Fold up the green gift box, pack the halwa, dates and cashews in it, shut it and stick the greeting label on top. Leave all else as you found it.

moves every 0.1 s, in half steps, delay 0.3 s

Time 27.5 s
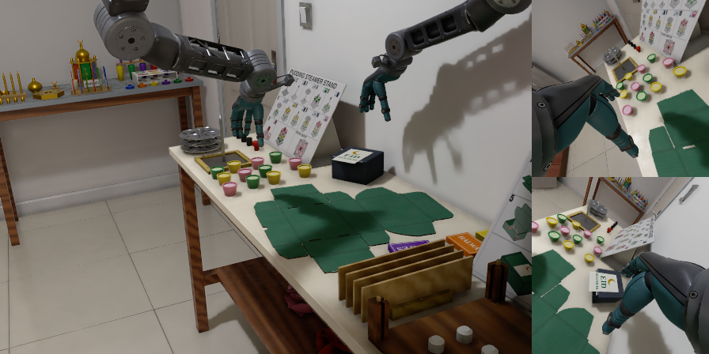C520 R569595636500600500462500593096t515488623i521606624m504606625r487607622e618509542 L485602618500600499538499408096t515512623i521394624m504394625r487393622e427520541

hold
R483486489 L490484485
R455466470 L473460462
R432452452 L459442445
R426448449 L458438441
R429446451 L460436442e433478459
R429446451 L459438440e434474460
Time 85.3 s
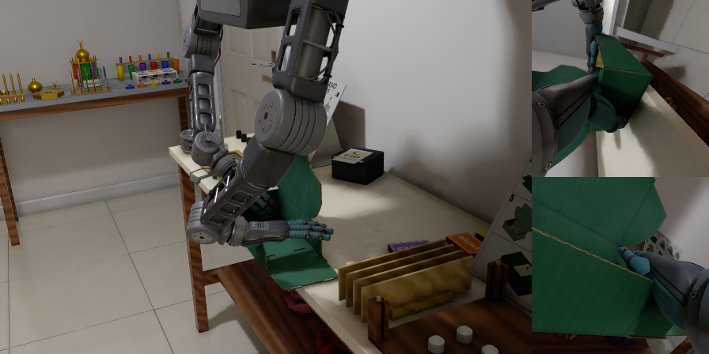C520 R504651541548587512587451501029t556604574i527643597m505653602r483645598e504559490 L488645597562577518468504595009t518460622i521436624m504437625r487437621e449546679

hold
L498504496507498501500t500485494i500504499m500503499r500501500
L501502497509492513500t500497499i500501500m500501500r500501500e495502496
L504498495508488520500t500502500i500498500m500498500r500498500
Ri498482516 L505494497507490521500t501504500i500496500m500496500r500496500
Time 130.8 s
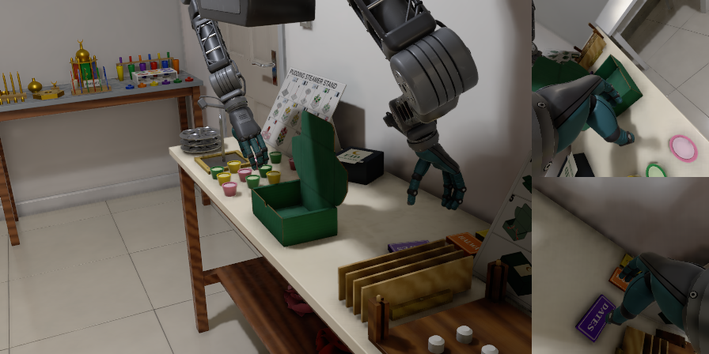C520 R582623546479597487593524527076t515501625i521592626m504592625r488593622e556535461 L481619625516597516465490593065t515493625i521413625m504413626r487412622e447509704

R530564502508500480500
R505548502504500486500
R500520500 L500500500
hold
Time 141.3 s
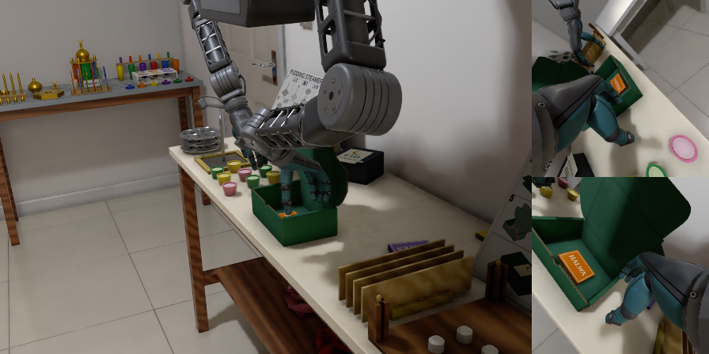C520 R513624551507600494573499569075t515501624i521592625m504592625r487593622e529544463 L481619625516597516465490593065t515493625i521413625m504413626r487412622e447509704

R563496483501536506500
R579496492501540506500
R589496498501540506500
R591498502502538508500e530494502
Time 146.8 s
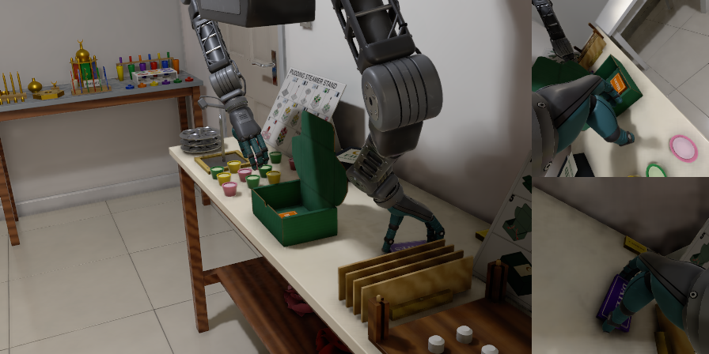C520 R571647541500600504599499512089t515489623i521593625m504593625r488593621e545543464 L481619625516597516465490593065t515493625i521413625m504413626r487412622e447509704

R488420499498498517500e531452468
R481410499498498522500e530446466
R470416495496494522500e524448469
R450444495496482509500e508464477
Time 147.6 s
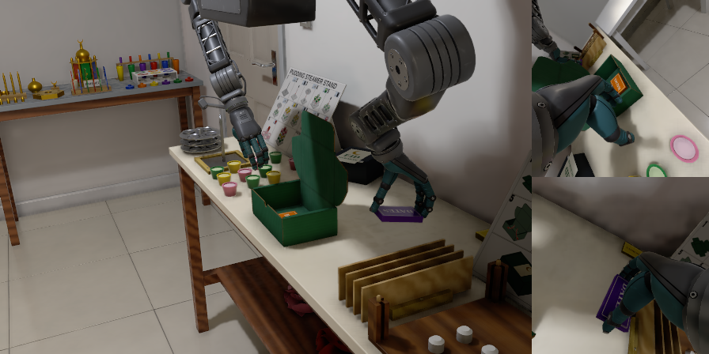C520 R562623540485599499597515520089t515489624i521593625m504593625r488593621e552529455 L481619625516597516465490593065t515493625i521413625m504413626r487412622e447509704

R393498495497464486500t499511503i500494501r499497500
R399502497499462489500e472510499
R407504499498462492500e480510501
R416504504499462494500
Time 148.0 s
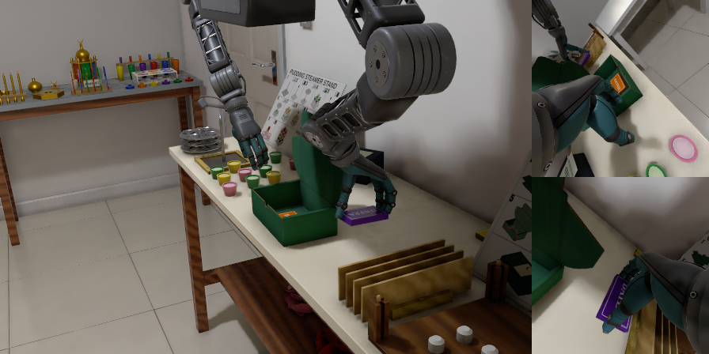C520 R544623538495600494591507540089t515489624i521593625m504593625r488593621e545529453 L481619625516597516465490593065t515493625i521413625m504413626r487412622e447509704

R421504510497462495500
R439504521498462496500
R459502533499462498500
R476502544500462500500
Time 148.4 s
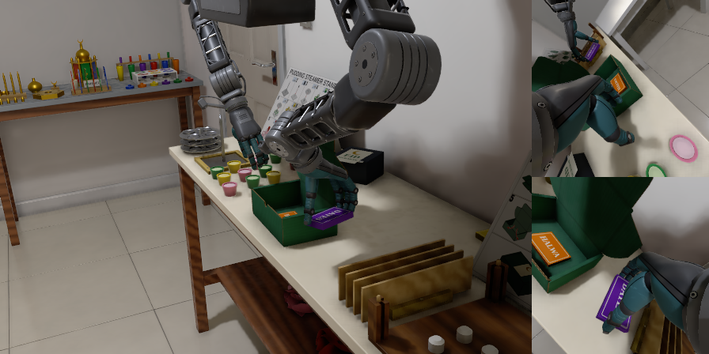C520 R524623537504600493577501563089t515489623i521593626m504593625r487593621e540531453 L481619625516597516465490593065t515493625i521413625m504413626r487412622e447509704

R480502551502462504500
R483502561503460505500
R483500570502460504500
R484500576500462504500e520540542
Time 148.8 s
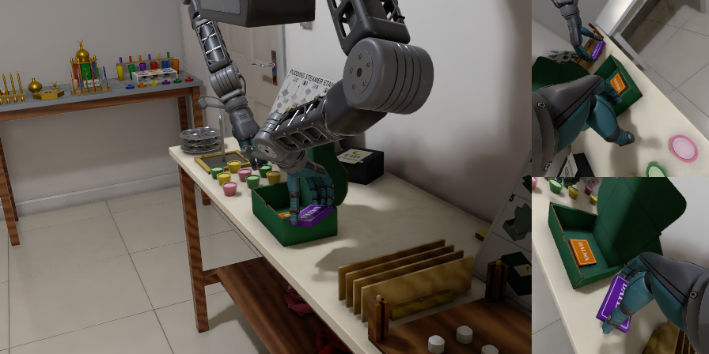C520 R514624545508599494554501584089t515489623i521593626m504593625r487593621e538535455 L481619625516597516465490593065t515493625i521413625m504413626r487412622e447509704

R481500580501462506500e524542550
R483500579503460505500t498511503r501497501e528542553
R482498577502460504500e528540558
R482500573500462504500e534538561
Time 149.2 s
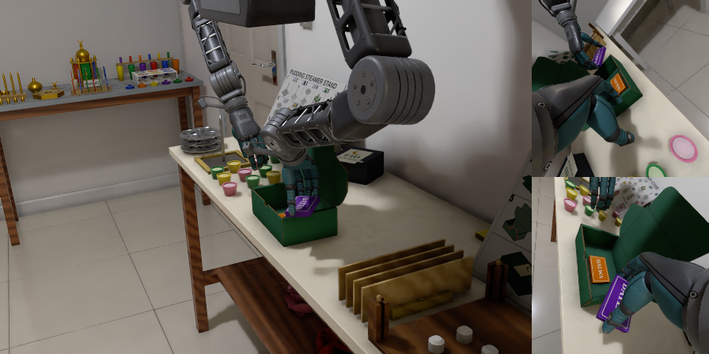C520 R510624557506600497532501595089t515489623i521593626m504593625r487593621e540541461 L481619625516597517465490593065t515493625i521413625m504413626r487412622e447509704

R486500568500462504500m501497500r500498500e541530564
R490502557500460504500
R490500546503462505500
R492504531503464505500
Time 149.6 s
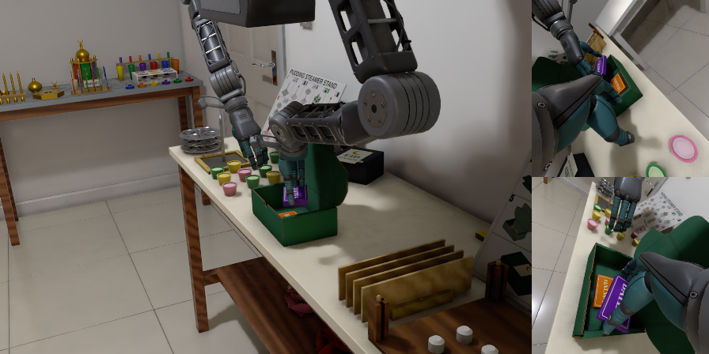C520 R506624575504600499501501600089t514489623i521593626m504593625r488593622e546549473 L481619625516597517465490593065t515493625i521413625m504413626r487412622e447509704

R494512519500466504500
R500540509499478503500
R500564504
R499574498
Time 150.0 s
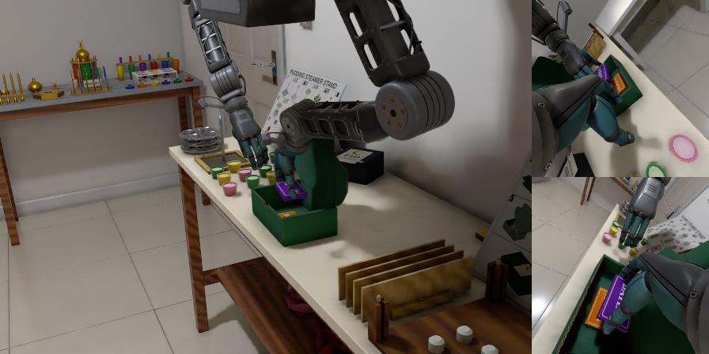C520 R504625584501600501478499597089t514489623i521593626m505593625r487593622e556553485 L481619625516597517465490593065t515493625i521413625m504413626r487412622e447509704

R500564500t500511503
R502548499
R500532500
R500516500
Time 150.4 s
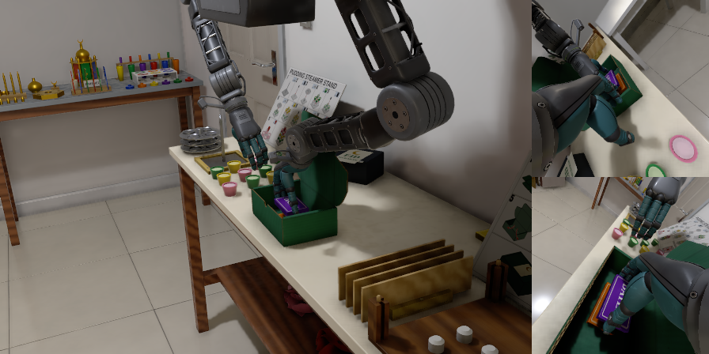C520 R504637585500600500468500595089t514489623i521593626m505593625r487593622e557554490 L481619625516597516465490593065t515493625i521413625m504413626r487412622e447509704

R500506500e503502505
hold
Rt501511503m500497500
R500500500
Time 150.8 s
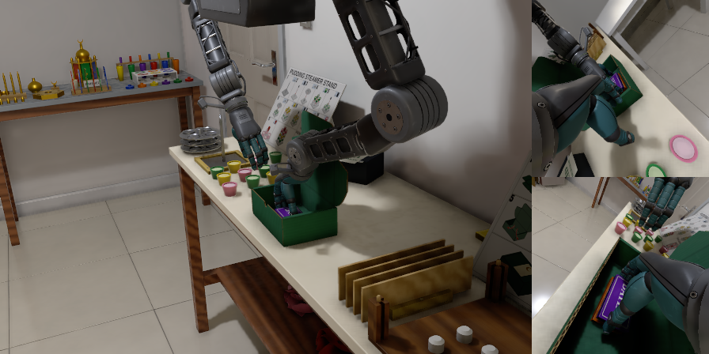C520 R504643585500600500468500595090t514488623i521593626m505593625r487593622e555556492 L481619625516597516465490593065t515493625i521413625m504413626r487412622e447509704

hold
hold
hold
R500500500500500500500
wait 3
Rt501510503
Rt500505501i500498500m500498500r500499500
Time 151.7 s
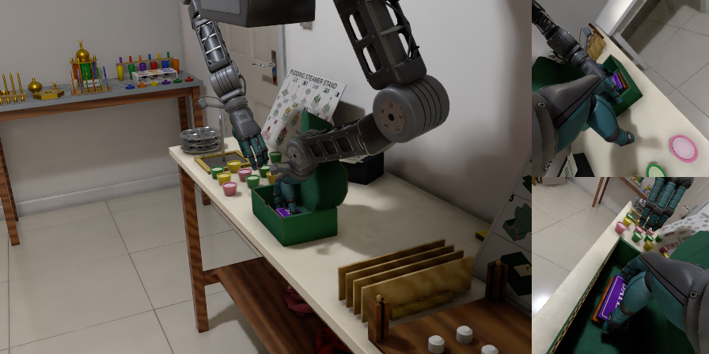C520 R504643585500600500468500595089t515489623i521593626m505593625r487593622e556556493 L481619625516597516465490593065t515493625i521413625m504413626r487412622e447509704

R500502500t500499500i500501500m500501500r500501500
Rt500498499i500503500m500503500r500503500
Rt500496498i500504500m500505500r500505500
R500500500502500499500t500491495i500514497m500517497r500517497
Rt500486491i500520493m500520494r500520494
Rt497492495m499516495r500517494
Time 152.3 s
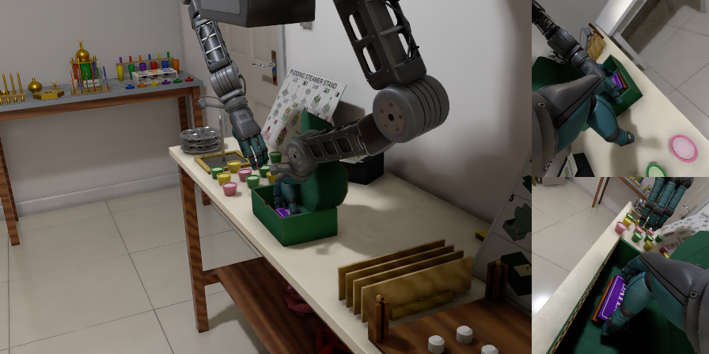C520 R504643585500600500468500595093t515486623i521594626m505594625r487594622e556556493 L481619625516597516465490593065t515493625i521413625m504413626r487412622e447509704

Rt500499499m499508496
Rt502503502
Rt503502501
Rt502500500
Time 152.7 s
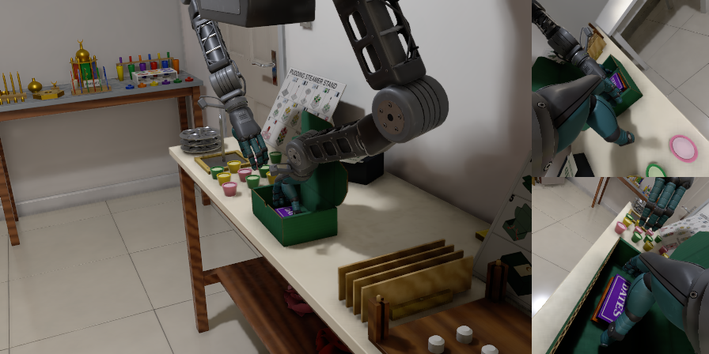C520 R504643585500600501468499595096t515475616i521613620m505614621r487614617e556556492 L481619625516597516465490593065t515493625i521413625m504413626r487412622e447509704

R500498500t499500500
R500484500
R499466498499502498500
R498442496500506496500
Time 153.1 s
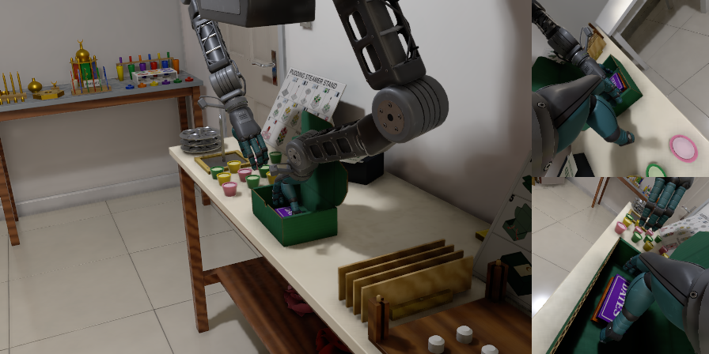C520 R504643585500600501468499595096t517478617i521616619m504616619r487617616e556556492 L481619625516597516465490593065t515493625i521413625m504413626r487412622e447509704

R496422493501508493500
R493426486503516492500
R493446479503526492500
R494470463501532493500e451490446
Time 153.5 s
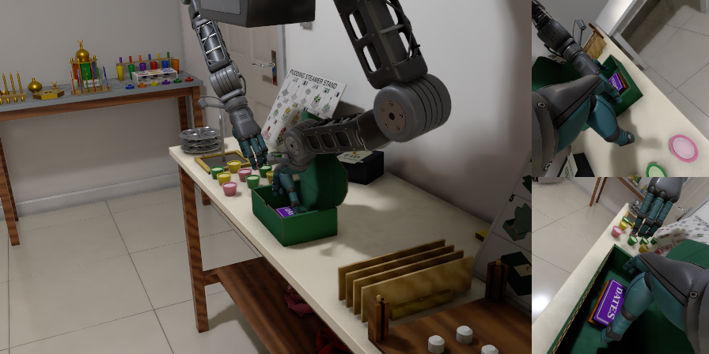C520 R504634585502600501471500596096t515478618i521616619m504616619r487617616e556555490 L481619625516597516465490593065t515493625i521413625m504413626r487412622e447509704

R500484448500536496500e454480443
R506492434499540498500e457470435
R505496423499540498500e459462431
R510498420501538497500e465458435
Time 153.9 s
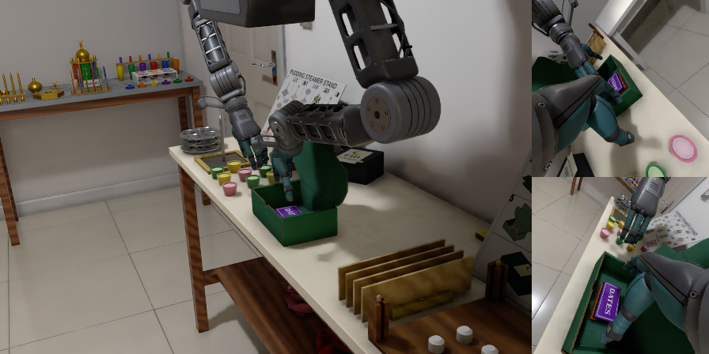C520 R503624579507600501489500599096t515478618i521616619m504616619r487617616e549553480 L481619625516597516465490593065t515493625i521413625m504413626r487412622e447509704

R513498421501538497500e474456442
R516498428499540498500
R519500438500540500500
R520502444501538502500
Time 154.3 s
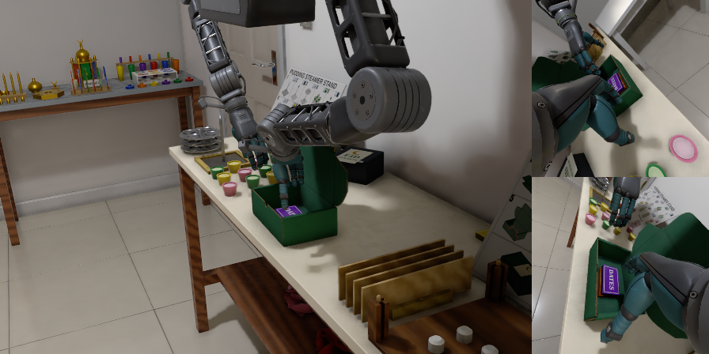C520 R505623563508600499517500599096t515478618i521616619m504616619r487617616e541546466 L481619625516597516465490593065t515493625i521413625m504413626r487412622e447509704

R523502445501538502500
R523502445500540500500
R522502448502540499500
R521502450501538502500
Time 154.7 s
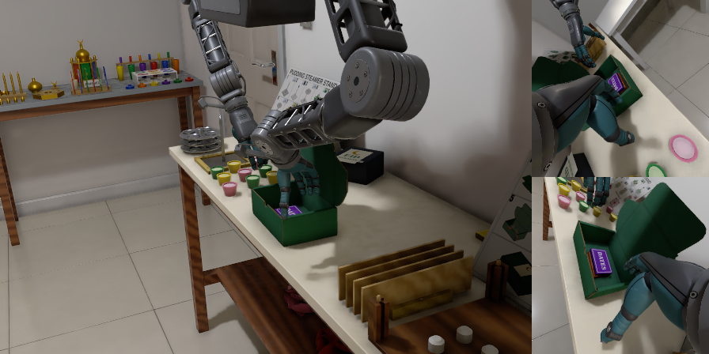C520 R509623550507600497543500590096t515478618i521616619m504616619r487617616e537538458 L481619625516597516465490593065t515493625i521413625m504413626r487412622e447509704

R522500457501538502500
R526500464501538502500
R530500471501540502500e501494497
R550498483499540503500
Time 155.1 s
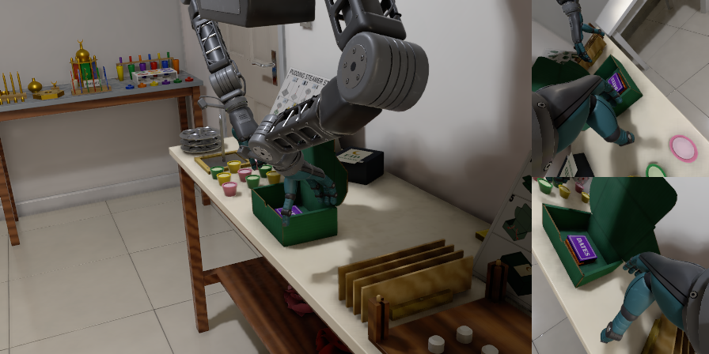C520 R513624539505600496567500574096t515478618i521616619m504616619r487617616e536533453 L481619625516597516465490593065t515493625i521413625m504413626r487412622e447509704

R577496496497538504500
R597496508496536505500
R605496515496532505500
R608498520496524509500
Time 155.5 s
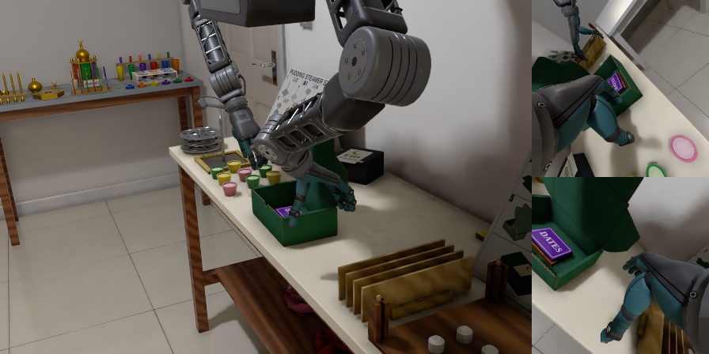C520 R522623534502600495585501553096t515478618i521616619m504616619r487617616e536530452 L481619625516597516465490593065t515493625i521413625m504413626r487412622e447509704

R610498524493514513500
R613498526492506515500e554504517
R611500530492504515500e557506522
R612500527492504515500
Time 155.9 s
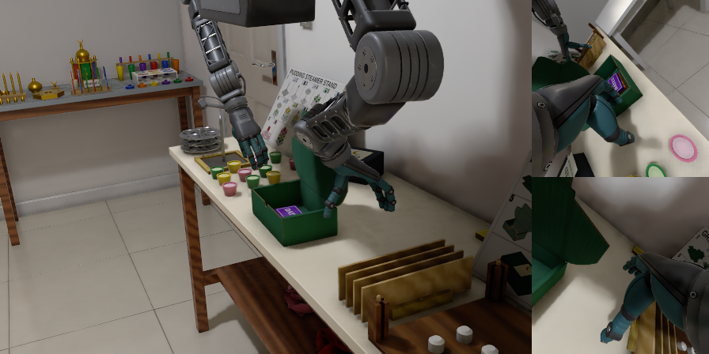C520 R543623537495600492594508534096t515478618i521616619m504616619r487617616e541531453 L481619625516597516465490593065t515493625i521413625m504413626r487412622e447509704

R612500524493504517500
R612502515
R611502505500502504500
R609506492503502501500
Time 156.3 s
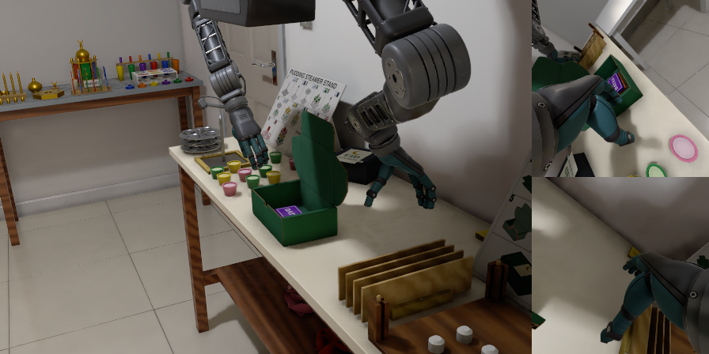C520 R566623543483598487593520530096t515478618i521616619m504616619r487617616e552532457 L481619625516597517465490593065t515493625i521413625m504413626r487412622e447509704

R611508484504502498500
R606514487504502495500
R596526493507502492500
R572544500509502486500e508520520
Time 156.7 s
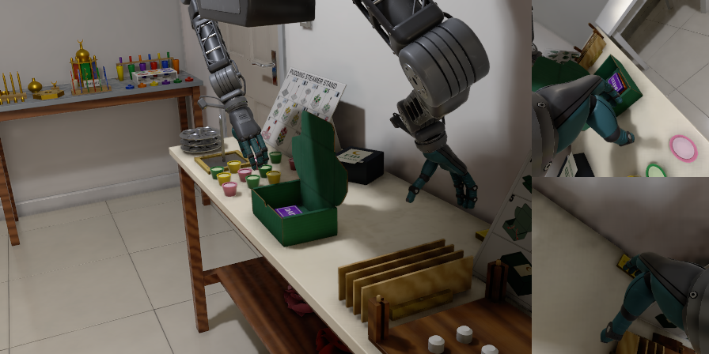C520 R589624543479597488593524529096t515478618i521616619m504616619r487617616e559532461 L481619625516597516465490593065t515493625i521413625m504413626r487412622e447509704

R542562503508500480500
R514556504505498484500
R499530503
hold
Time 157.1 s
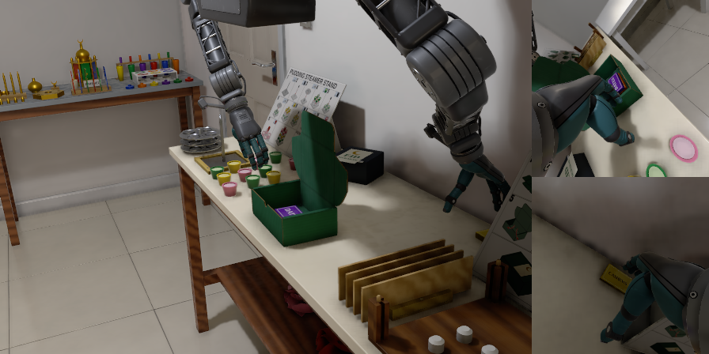C520 R607630542486599492595516528096t515478618i521616619m504616619r487617616e563533464 L481619625516597516465490593065t515493625i521413625m504413626r487412622e447509704

R502500499
Ri500501499m500501500r500501500
R507510501502500495500t501492495i500508494m500508495r500508494
R521522505503500489500m500508494
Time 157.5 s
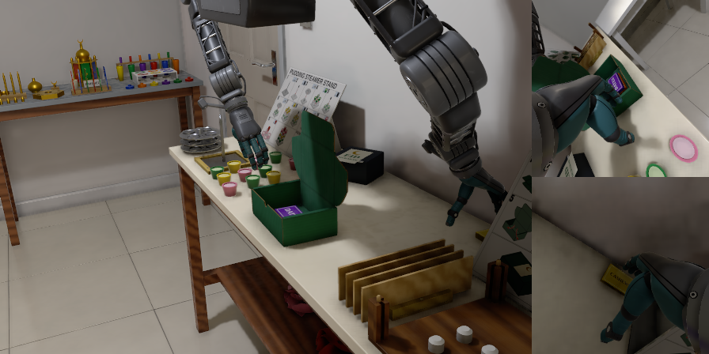C520 R608636543491599494595510529096t515478618i521616619m504616619r487617616e561537466 L481619625516597516465490593065t515493625i521413625m504413626r487412622e447509704

R524536508504500486500t499493495i500506495
R522542507505498484500
R511542503504498486500t499499499
R502536499
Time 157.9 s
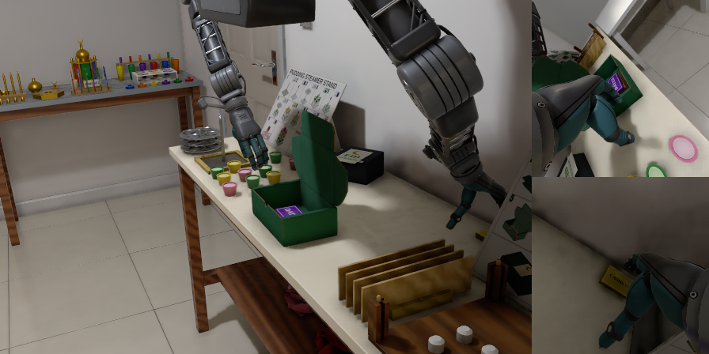C520 R610638543495600495595507530096t516472614i521622614m504622615r487622611e560538467 L481619625516597516465490593065t515493625i521413625m504413626r487412622e447509704

R502528499
R502526499
R499518498
R498508496
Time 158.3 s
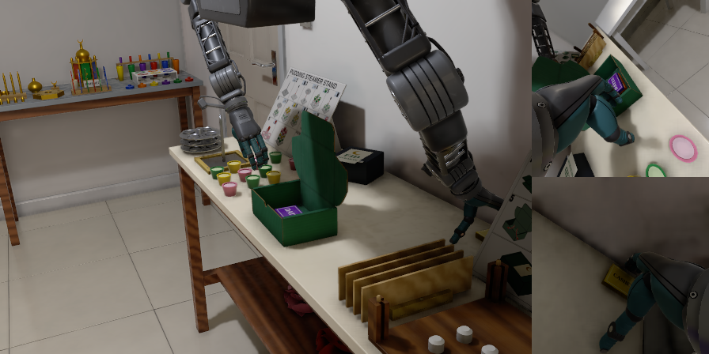C520 R613647544503600497595498531096t515470612i521623612m504624613r487625610e557544471 L481619625516597516465490593065t515493625i521413625m504413626r487412622e447509704

R496502493
R491500491
R479500491
R472500490e493492488
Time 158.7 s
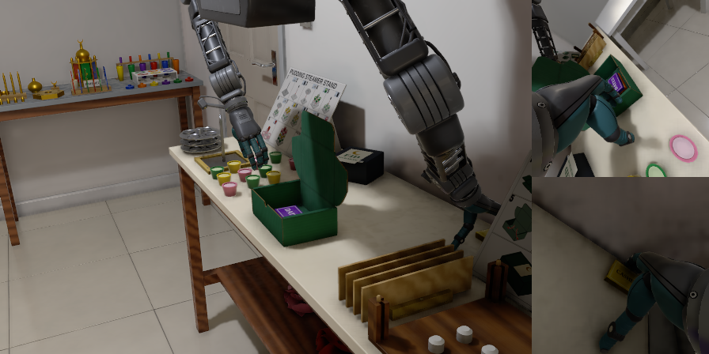C520 R613650544503600497595498531096t515470612i521623612m504624613r487625610e556546473 L481619625516597516465490593065t515493625i521413625m504413626r487412622e447509704

R468500490
R469500492
R475502495
R487500498
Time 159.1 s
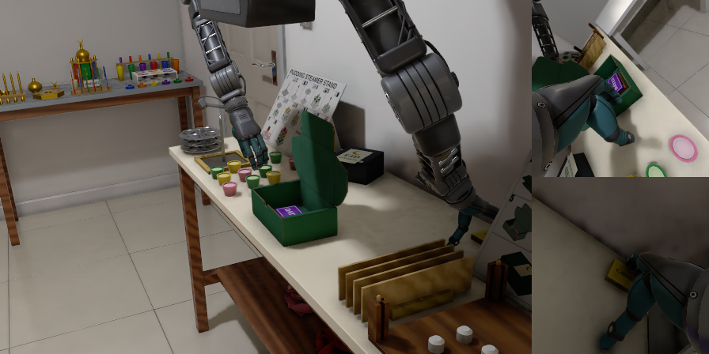C520 R609650542503600497595498531096t515470612i521624612m504625613r487625610e554545471 L481619625516597516465490593065t515493625i521413625m504413626r487412622e447509704

R499500498
hold
Rt500501500i500499501m500499501r500499501
R505500502t500505503i500495504m500495504r500496504
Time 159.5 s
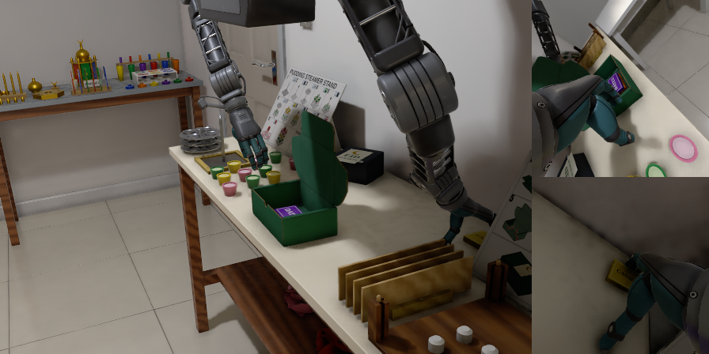C520 R605650541503600497595498531096t515470612i521624612m504625613r487625610e552544469 L481619625516597516465490593065t515493625i521413625m504413626r487412622e447509704

R511500503
R516498505t500503502i500495504m500495504r500495504
R516498505t500501501i500495504m500495504r500494504
R512498505t500501501i500495504m500495504r500494504
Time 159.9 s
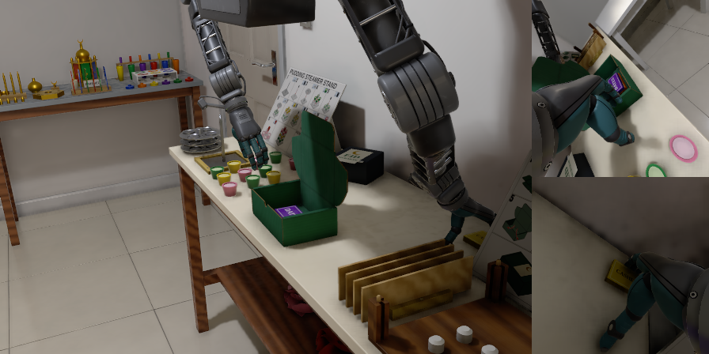C520 R605650541503600497595498531096t515471613i521622613m504623614r487624611e553544469 L481619625516597516465490593065t515493625i521413625m504413626r487412622e447509704

R509498504t500502501i500493504m500495503r500494504
R509498504t500503502i500492504m500494503r500494503
R511498503t500504502i500492504m500494503r500494503
R510498502t500504503m500495503r500494503
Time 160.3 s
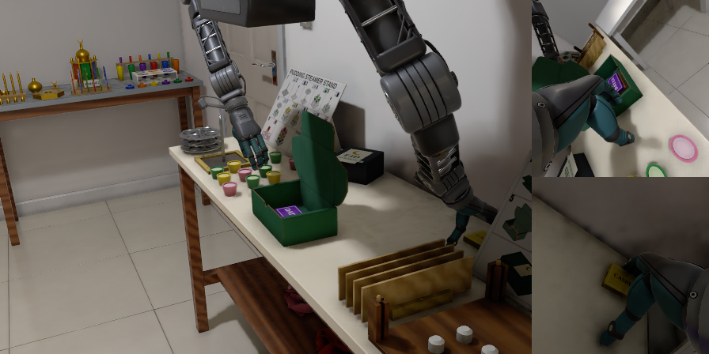C520 R608650542503600497595498531096t515475616i521615619m504616620r487616617e554545471 L481619625516597516465490593065t515493625i521413625m504413626r487412622e447509704

R508498503t500504502i500495502m500496502
R508498503t500504502i500496502m500497502r500496502
R508498503t500506503m500496501r500496501
R508498503499500503500t500505503m500497501r500496500
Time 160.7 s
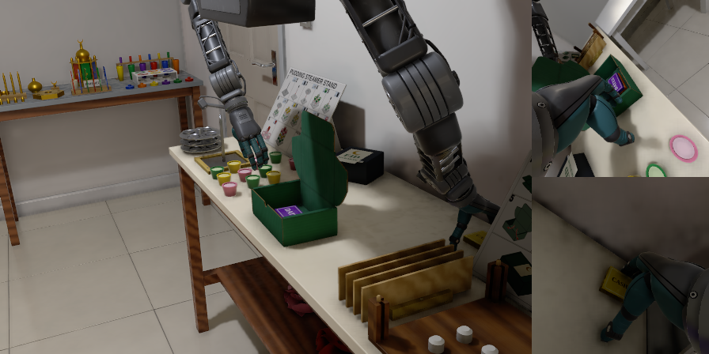C520 R610649542503600497595498531096t515479618i521607623m504609623r487609620e555545471 L481619625516597516465490593065t515493625i521413625m504413626r487412622e447509704

R510496502t500505503i500493501m500495501r500495500
R511496503t500505502m500494500r500495500
R508496503t500506502i500495500r500495500
R506496503t500505502i500497500m500495500r500495500
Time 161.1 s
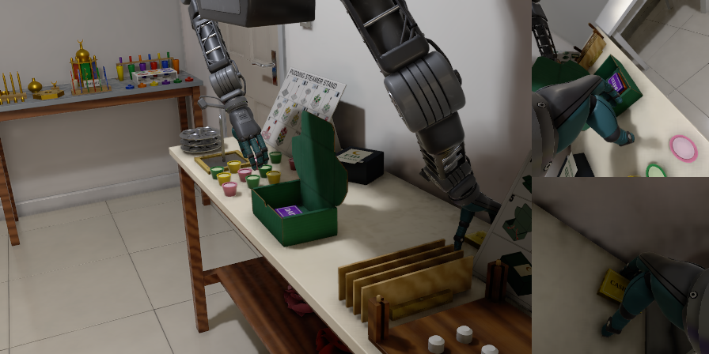C520 R612649543503600497595498531096t515484621i521604625m504605625r488604622e556545472 L481619625516597516465490593065t515493625i521413625m504413626r487412622e447509704

R508494503t500507501i500497499m500494500r500495500
R508496503t500506501i500496500r500495500
R507496501t500505500i500496500m500495500r500495500
Rt500504500i500494500m500495500r500495500
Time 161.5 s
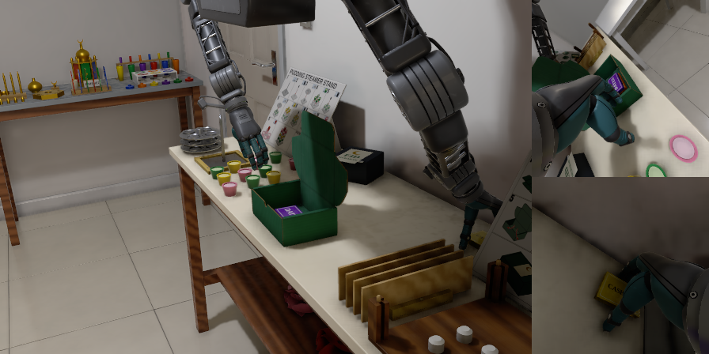C520 R614648543502600497595499531090t515491624i521596626m504598625r488597622e557544472 L481619625516597516465490593065t515493625i521413625m504413626r487412622e447509704

Rt500504500m500495501r500495500
R501500502t500504500i500496500m500495500r500495500
Rt500504500i500495500m500495500r500495500
Rt500504500i500495500m500495500r500495500
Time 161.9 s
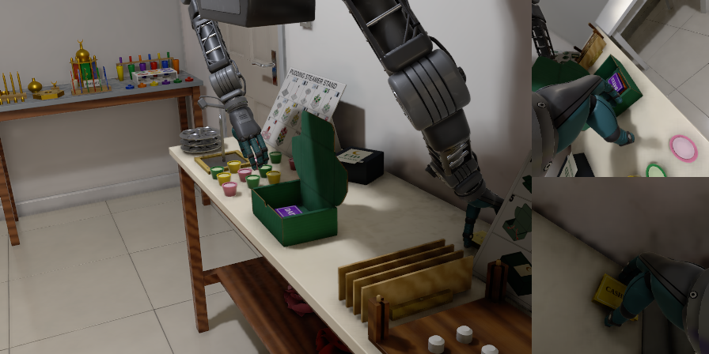C520 R615647544502600497595499531077t515498625i521590625m504591625r488591622e558544472 L481619625516597516465490593065t515493625i521413625m504413626r487412622e447509704

Rt500504500i500495500m500495500r500495500
Rt500503500i500495500m500495500r500495500
Rt500504500i500495500m500495500r500495500
Rt500504500i500495500m500495500r500495500
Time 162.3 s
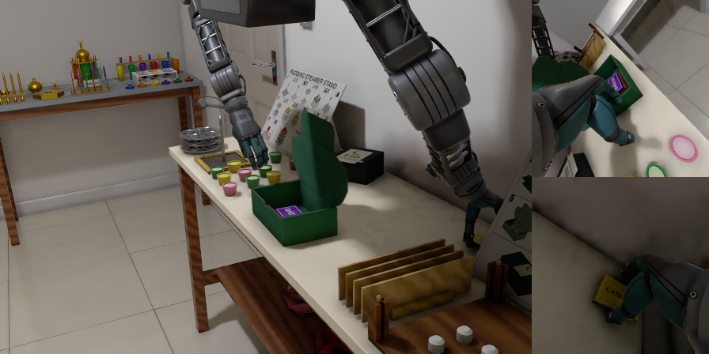C520 R615647544502600497595499531066t515503625i521584625m504585625r488585622e558544472 L481619625516597516465490593065t515493625i521413625m504413626r487412622e447509704

Rt500504500i500495500m500495500r500495500
Rt500504500i500495500m500495500r500495500
Rt500500499i500499500m499500500r500494500
Rt500505500i500499500m500500499r500499500
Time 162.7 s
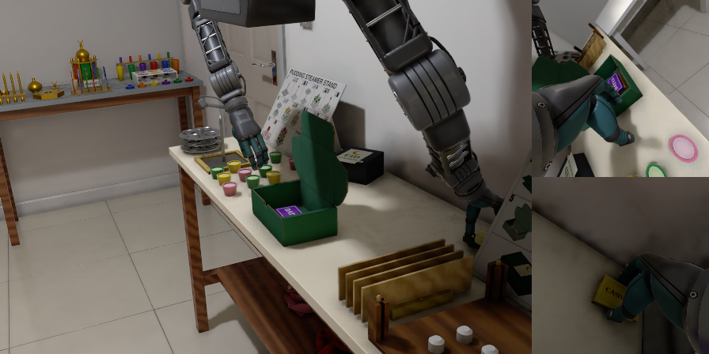C520 R615647544502600497595499531058t515507625i521579625m504580625r488580622e558544472 L481619625516597516465490593065t515493625i521413625m504413626r487412622e447509704

R497488499499502503500t500511500i500497500m500499500
R496472497497502506500t500513500i500494499m500497499r500498499
R495448496495500512500r500498500
R493426495494500519500t500512499i500490498m500493499e533452469
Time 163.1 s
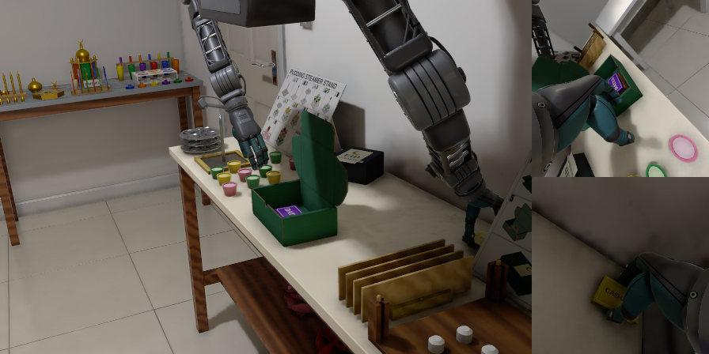C520 R615647544502600497595499531056t515506624i521576625m504578625r488576622e558544472 L481619625516597516465490593065t515493625i521413625m504413626r487412622e447509704

R486414496493500526500i500491499r500499500e539442466
R479412495491500530500m500494499r500498500
R453432500492500524500m500495499
R418462512493500513500
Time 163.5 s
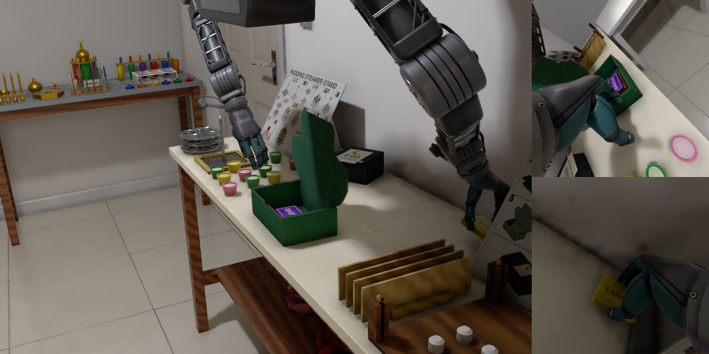C520 R613635543492599494595509530053t515509624i521576625m504577625r488575622e561538468 L481619625516597516465490593065t515493625i521413625m504413626r487412622e447509704

R394488522
R391496528496498502500
R394496526
R392498523e475522504
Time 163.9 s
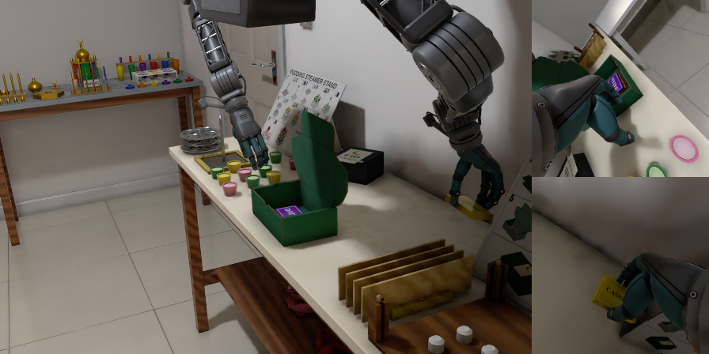C520 R601623544479597488593523529053t515508624i521576626m504577625r488573622e565530463 L481619625516597516465490593065t515493625i521413625m504413626r487412622e447509704

R388500511499500498500e471516497
R390500497499498494500
R391500483503498489500
R389500475506498486500
